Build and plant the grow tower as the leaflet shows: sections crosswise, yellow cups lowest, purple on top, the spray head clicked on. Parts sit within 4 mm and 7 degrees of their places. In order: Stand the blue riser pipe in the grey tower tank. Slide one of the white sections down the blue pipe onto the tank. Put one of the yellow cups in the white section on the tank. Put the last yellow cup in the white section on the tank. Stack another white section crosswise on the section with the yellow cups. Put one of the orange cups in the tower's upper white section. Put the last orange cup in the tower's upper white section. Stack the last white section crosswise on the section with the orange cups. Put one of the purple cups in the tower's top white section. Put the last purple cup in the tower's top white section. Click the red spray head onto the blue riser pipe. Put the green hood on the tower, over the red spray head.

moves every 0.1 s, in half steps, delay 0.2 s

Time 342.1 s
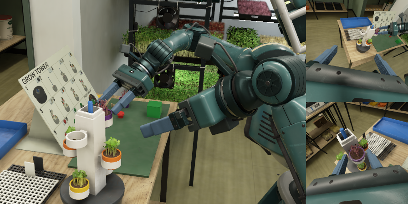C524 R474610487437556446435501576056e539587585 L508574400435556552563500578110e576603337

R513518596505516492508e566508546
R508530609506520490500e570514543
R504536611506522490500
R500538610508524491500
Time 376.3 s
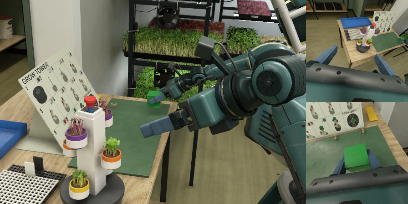C524 R502658615417555511513500599053e617600599 L508574400435556552563500578110e575603337

R470440401499476502500e488500504
R469442398499474502500
R470444397500474500500
R472446398500474500500
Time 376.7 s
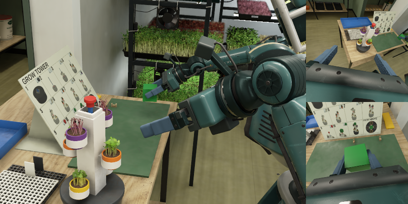C524 R496645595416555497497500600053e615599600 L508574400435556552563500578110e575603337

R470446397500474500500
R470444397500474500500
R469444398499474502500
R469444398499474502500
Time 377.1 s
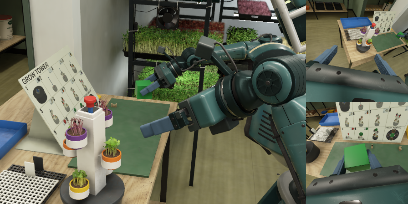C524 R490633574419555482478500598053e607598602 L508574400435556552563500578110e575603337

R472444398500474500500
R474446399500476500500
R472444398499474502500
R472444398499474502500
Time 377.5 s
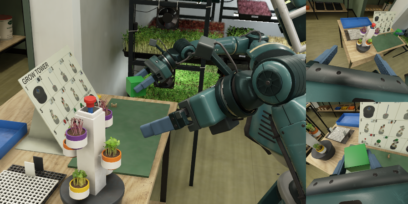C524 R484622552423555467460500592053e592596604 L508574400435556552563500578110e575603337

R473444400500474500500
R473444400500476500500
R473444400500476500500e406470477
R472444398499474502500e409462472
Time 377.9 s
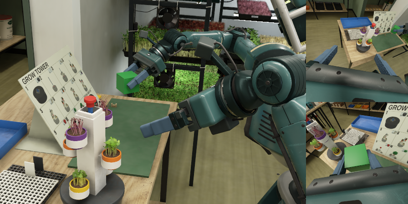C524 R479610531431555453444500583053e572593603 L508574400435556552563500578110e575603337

R474446399499474502500
R473448396500474500500
R474450399500476500500
R473452396500474500500
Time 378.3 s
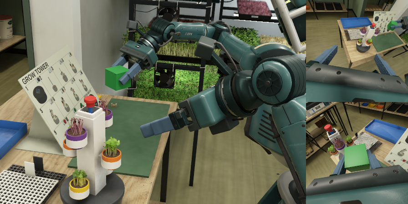C524 R474599510440554441430500571053e553585595 L508574400435556552563500578110e576603337

R472456398497474501500
R473460396497474501500e426472430
R474472401499478502500
R476480410499480502500
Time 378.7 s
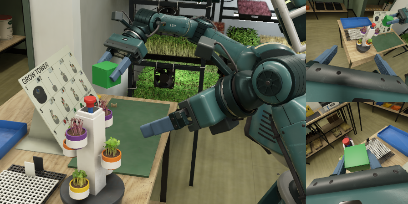C524 R468589488453554431418501557053e536580582 L508574400435556552563500578110e576603337

R479492423500482500500
R483498440500486500500
R490508463
R496516483499496502500
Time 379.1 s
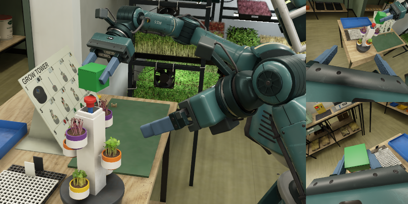C524 R464586470463554425410501544053e526578569 L508574400435556552563500578110e575603337

R500514496
R500506500500500500500
hold
hold
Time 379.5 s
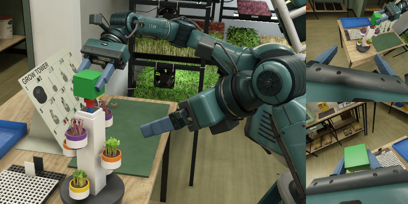C524 R463588466465554423409501542053e525579567 L508574400435556552563500578110e575603337

hold
R500504500
R498508499
R498512499
R500512500
